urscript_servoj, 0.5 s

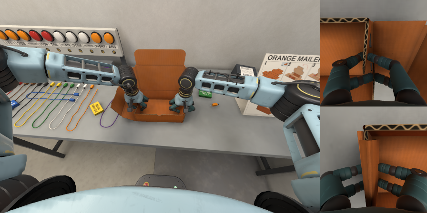R joints 88 29 -99 95 87 -80 -26, 475 -86 11, 0 -1 -100, -2 100 -1, 13, tips 19 -15 106, 19 14 106, -19 14 107, -19 -14 106. L joints 115 35 -128 108 -85 59 156, 479 149 27, 14 0 -99, 0 100 0, 0, tips 18 -8 123, 19 -22 130, -19 -7 104, -19 7 104. Torso joints 670. Base. Head 4 53. Camera 128 5 502, 60 4 -80, 6 -100 0
servoj([1.5343, 0.5130, -1.7244, 1.6528, 1.5172, -1.4050, -0.4461]) # right
rq_move(226) # right
set_thumb([0.019, -0.015, 0.106]) # right
set_index([0.019, 0.014, 0.106]) # right
set_middle([-0.019, 0.014, 0.107]) # right
set_ring([-0.019, -0.014, 0.106]) # right
servoj([2.0007, 0.6187, -2.2423, 1.8771, -1.4800, 1.0251, 2.7273]) # left
rq_move(255) # left
set_thumb([0.018, -0.008, 0.123]) # left
set_index([0.019, -0.022, 0.130]) # left
set_middle([-0.019, -0.007, 0.104]) # left
set_ring([-0.019, 0.007, 0.104]) # left
set_torso([0.670])
set_base([0.000, 0.000, 0.0000])
set_head([0.0627, 0.9234])

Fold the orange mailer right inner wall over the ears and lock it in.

servoj([1.5370, 0.4903, -1.7161, 1.6431, 1.5220, -1.4126, -0.4363]) # right
rq_move(218) # right
set_thumb([0.019, -0.017, 0.106]) # right
set_index([0.019, 0.016, 0.107]) # right
set_middle([-0.019, 0.016, 0.107]) # right
set_ring([-0.019, -0.016, 0.106]) # right
servoj([1.9941, 0.6125, -2.2456, 1.8683, -1.4808, 1.0255, 2.7263]) # left
set_thumb([0.019, -0.019, 0.114]) # left
set_index([0.019, -0.008, 0.127]) # left
set_middle([-0.019, 0.001, 0.100]) # left
set_ring([-0.019, -0.001, 0.099]) # left
set_base([0.000, 0.000, -0.0001])
set_head([0.0641, 0.9237])
